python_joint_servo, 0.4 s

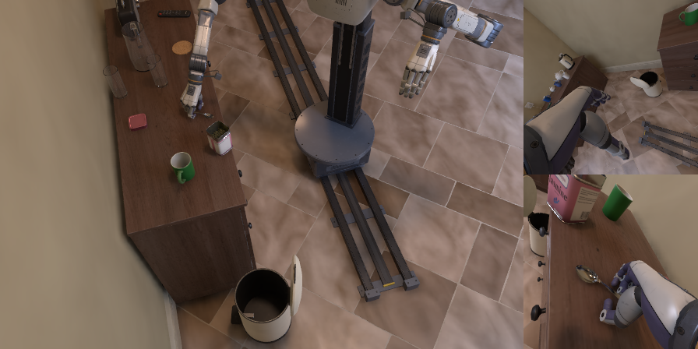R joints 58 55 -88 72 -119 24 -155, 632 -384 818, 4 0 -100, 99 15 4, 16, tips 17 25 106, 17 68 107, 6 44 74, -10 40 66, -22 39 60. L joints -1 78 36 122 80 -93 25, 422 429 1208, 0 0 -100, -100 0 0, 96, tips 15 12 123, 21 -106 124, 4 -106 125, -13 -107 122, -28 -104 102. Torso joints 774. Base. Camera 1573 664 2323, -44 -35 -83, -53 85 -7
right.servo_j([1.014, 0.953, -1.530, 1.254, -2.074, 0.420, -2.704])
right.gripper.move(0.016)
right.move_thumb(0.017, 0.025, 0.106)
right.move_index(0.017, 0.068, 0.107)
right.move_middle(0.006, 0.044, 0.074)
right.move_ring(-0.010, 0.040, 0.066)
right.move_little(-0.022, 0.039, 0.060)
left.servo_j([-0.018, 1.362, 0.622, 2.133, 1.404, -1.614, 0.433])
left.gripper.move(0.096)
left.move_thumb(0.015, 0.012, 0.123)
left.move_index(0.021, -0.106, 0.124)
left.move_middle(0.004, -0.106, 0.125)
left.move_ring(-0.013, -0.107, 0.122)
left.move_little(-0.028, -0.104, 0.102)
torso.move(0.774)
base.move(0.000, 0.000, 0.000)

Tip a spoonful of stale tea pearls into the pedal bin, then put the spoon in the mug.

right.servo_j([1.009, 0.944, -1.532, 1.239, -2.072, 0.410, -2.709])
right.move_index(0.017, 0.068, 0.108)
right.move_middle(0.006, 0.044, 0.075)
right.move_ring(-0.010, 0.040, 0.067)
right.move_little(-0.021, 0.038, 0.060)
left.servo_j([-0.018, 1.366, 0.618, 2.132, 1.405, -1.610, 0.435])
